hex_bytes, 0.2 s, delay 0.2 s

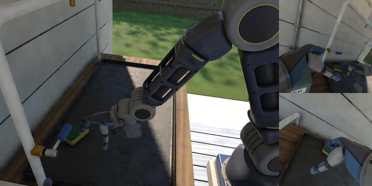R -115 494 445, -29 94 -20, -84 -15 53, 81, tips 13 -10 103, 17 86 105, 3 90 105, -11 90 102. L -86 343 182, 10 28 95, 98 15 -15, 81, tips 13 10 103, 18 -89 104, 3 -89 105, -11 -90 102. Camera 635, 4 57 82, 100 -7 0

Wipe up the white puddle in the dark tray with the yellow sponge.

8018008008008008000008008008008008008008008008008008008008008007FF800800800000800800800800800800800800800800800800
